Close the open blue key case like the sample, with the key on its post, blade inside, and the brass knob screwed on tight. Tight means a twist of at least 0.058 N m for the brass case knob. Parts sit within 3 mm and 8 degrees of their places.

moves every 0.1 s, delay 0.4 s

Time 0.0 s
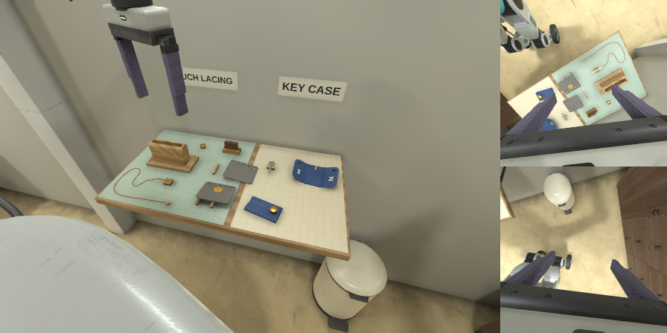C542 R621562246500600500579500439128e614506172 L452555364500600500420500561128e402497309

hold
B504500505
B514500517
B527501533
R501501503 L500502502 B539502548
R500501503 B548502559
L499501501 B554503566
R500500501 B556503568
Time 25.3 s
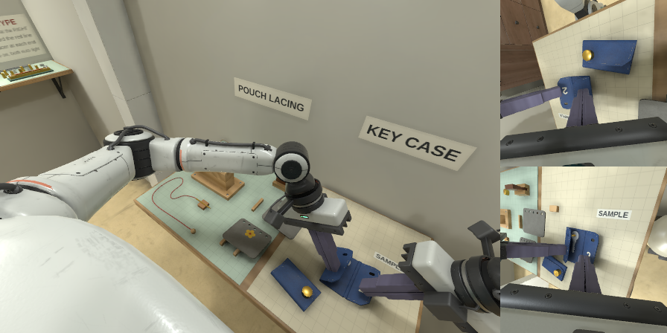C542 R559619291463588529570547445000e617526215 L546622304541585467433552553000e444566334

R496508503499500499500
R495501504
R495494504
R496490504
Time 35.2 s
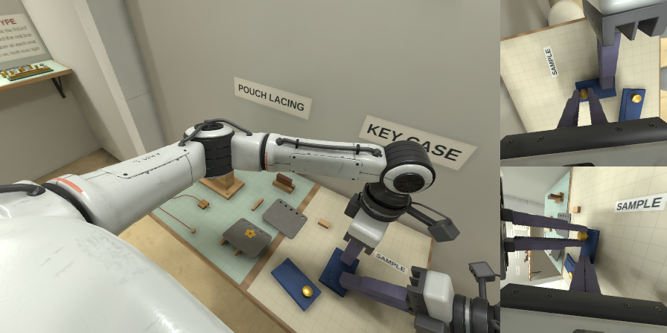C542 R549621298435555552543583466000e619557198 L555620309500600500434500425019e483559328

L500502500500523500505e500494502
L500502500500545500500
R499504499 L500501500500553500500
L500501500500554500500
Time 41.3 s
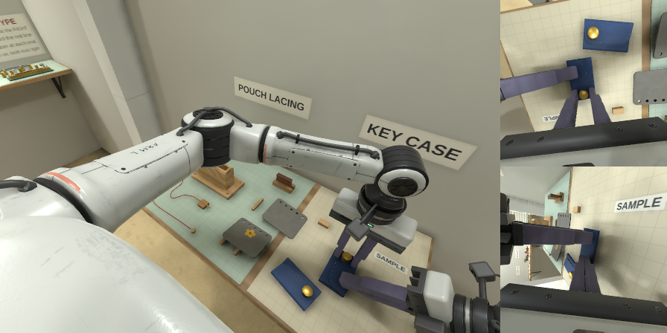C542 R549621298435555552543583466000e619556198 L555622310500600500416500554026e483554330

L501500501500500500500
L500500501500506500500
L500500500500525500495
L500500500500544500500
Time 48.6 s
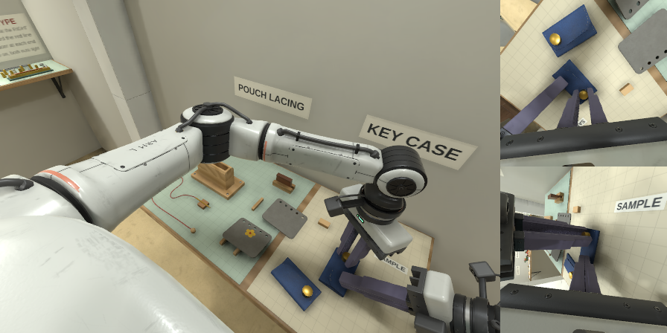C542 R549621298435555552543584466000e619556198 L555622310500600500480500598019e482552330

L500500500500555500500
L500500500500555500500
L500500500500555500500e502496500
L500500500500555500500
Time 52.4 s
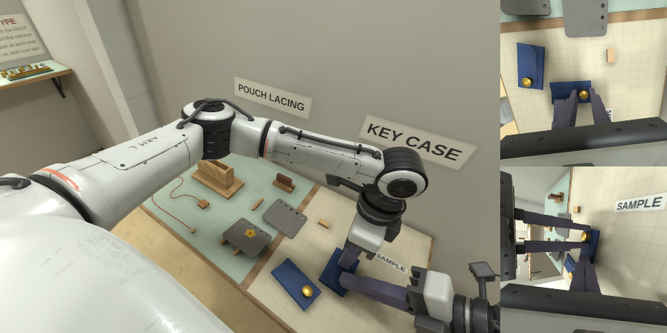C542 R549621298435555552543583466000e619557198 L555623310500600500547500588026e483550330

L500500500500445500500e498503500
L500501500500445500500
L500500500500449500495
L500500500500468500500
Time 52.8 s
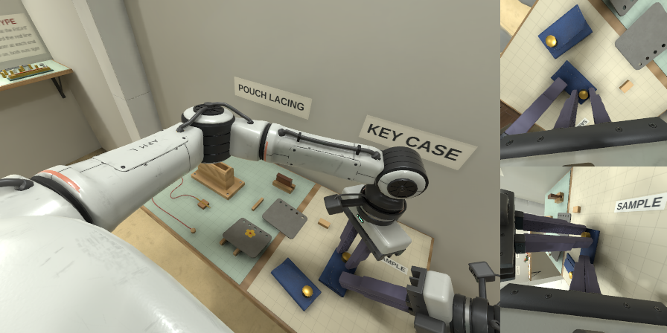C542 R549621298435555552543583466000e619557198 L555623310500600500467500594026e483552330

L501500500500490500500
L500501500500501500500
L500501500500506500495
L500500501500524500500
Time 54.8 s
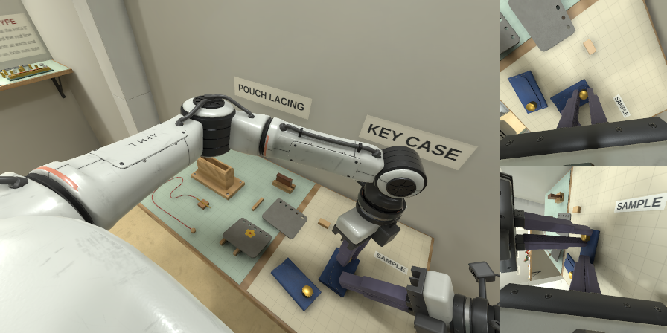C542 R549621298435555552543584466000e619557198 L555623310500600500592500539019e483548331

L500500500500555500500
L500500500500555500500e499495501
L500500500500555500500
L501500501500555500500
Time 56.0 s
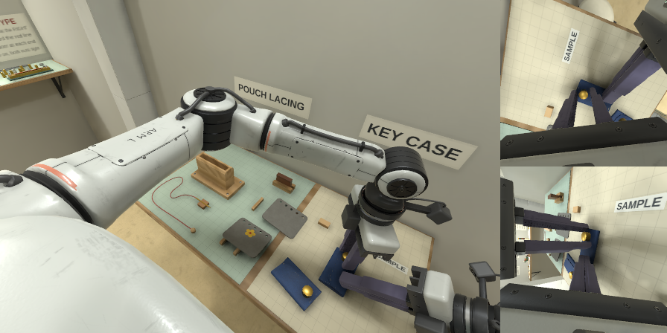C542 R549621298435555552543584466000e619556198 L555623309500600500484500401027e484545331

R501496498 L500493500500500500508
R505487495 L499484501500500500540
R515478488499499499500 L494473505500500500540e492484505
R524474481499499498540 L488465509500500500540e485478508
R525476481496500494540 L484462513500500500540
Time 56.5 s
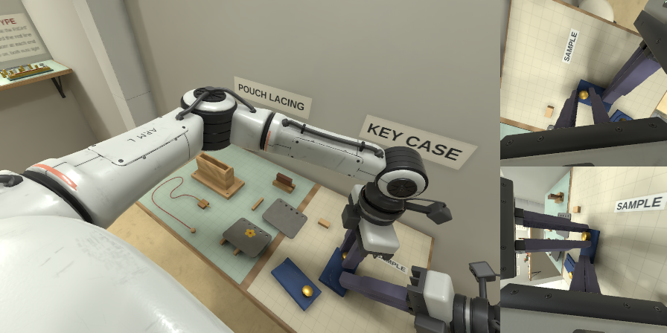C542 R549621298435555552543583466000e619556198 L555622309500600500484500401026e484545331

R520480484492500490540 L482464513500500501524
R516484488489499487540 L486473511
R514486489489499486539e501466508 L490483507e494495502
R512489491491500488500e500471509 L495492504e495495501
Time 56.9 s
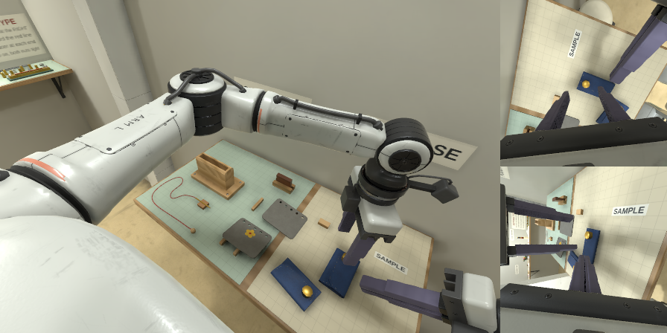C542 R556612291436558550546582465000e621551191 L552610312501600501484501401066e480539333

R510491494493501491500 L498498501
R505495496495500495500
hold
hold
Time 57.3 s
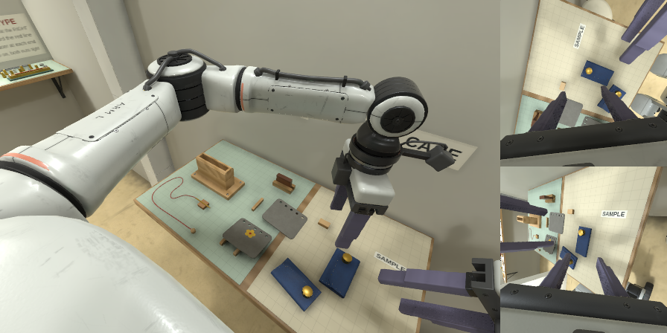C542 R563605286449576541560565454060e622537190 L546600316500600500484500401089e474534335

hold
hold
hold
R499500500
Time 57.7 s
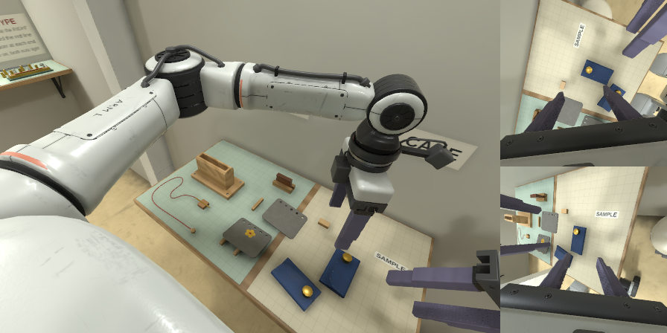C542 R565603285454581536564559450060e622531192 L546599316500600500484500401090e473533335

hold
hold
hold
hold
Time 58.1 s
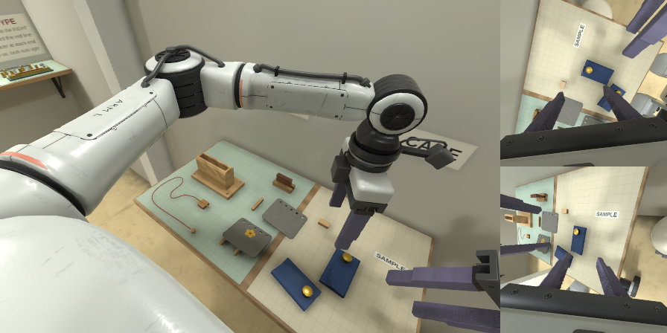C542 R565603285454581536564559450060e622531192 L546599316500600500484500401090e473533335

hold
hold
hold
hold
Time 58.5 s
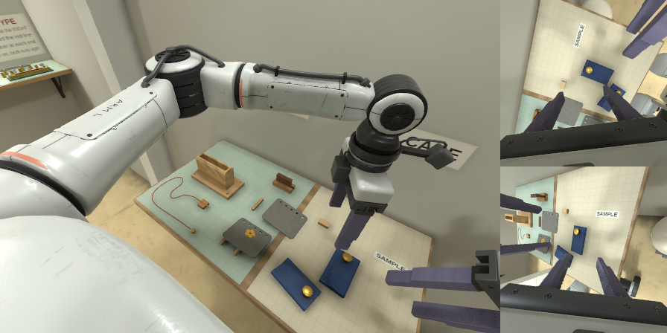C542 R565603285454581536564559450060e622531192 L546599316500600500484500401090e473533335

done
